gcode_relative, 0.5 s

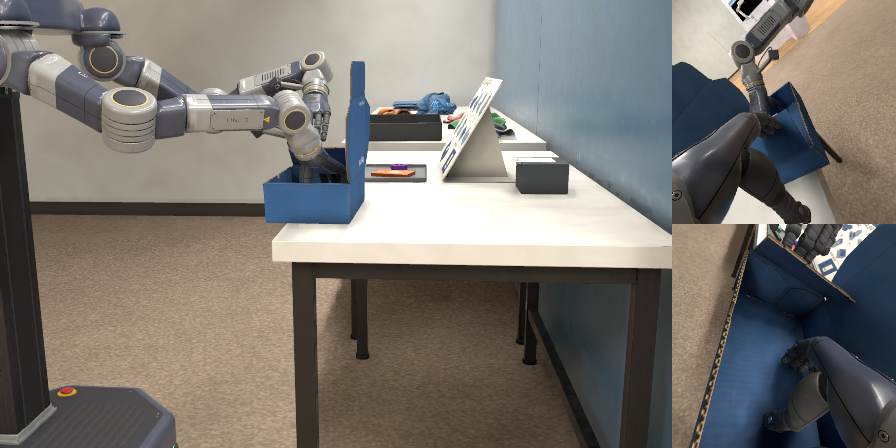R 637 -24 797, 1 0 -100, 43 90 1, 72, tips 15 2 124, 21 90 125, 4 88 125, -13 91 121, -28 91 108. L 583 175 896, 1 -17 -98, -6 98 -17, 96, tips 15 17 120, 21 -113 120, 4 -113 122, -13 -112 119, -28 -109 99. Base. Camera 853 -1531 1090, -12 97 -21, 99 12 -1

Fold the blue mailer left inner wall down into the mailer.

T1 G91 G1 X0.0 Y0.0 Z0.0 A0.0 B0.0 C0.0 S70.5
T2 G91 G1 X0.9 Y-20.9 Z-9.5 A3.1 B0.2 C-0.9 S41.2
T2 M100 (thumb) 1.4 -43.9 2.7
T2 M100 (index) -1.0 27.2 7.4
T2 M100 (middle) -0.1 19.7 3.2
T2 M100 (ring) 0.1 8.5 2.0
T2 M100 (little) 0.1 7.6 4.8
